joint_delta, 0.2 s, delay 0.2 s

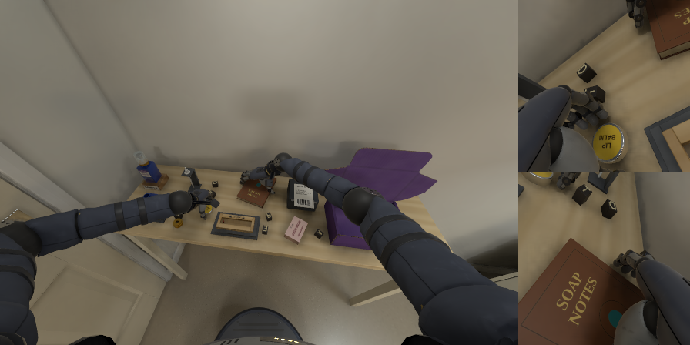R joints 63 9 -78 45 90 -46 -42, 643 8 9, -1 0 -100, 41 91 0, 96, tips 15 -33 109, 21 127 110, 4 127 111, -13 128 107, -30 122 87. L joints 58 52 -90 105 26 -54 73, 530 219 18, 0 -1 -100, -100 4 0, 66, tips 15 -6 125, 21 -87 125, 4 -87 125, -12 -88 122, -27 -89 109. Torso joints 795. Base. Head 0 46. Camera 131 0 647, 70 0 -72, 0 -100 0

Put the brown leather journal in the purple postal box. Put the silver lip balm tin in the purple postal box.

R496495502489501503491500t500499499i500496503m500496503r500495504l501495505 L495496500494493503503496t500497500i500504500m500504500r500504500l500503500 B500500500 E501500
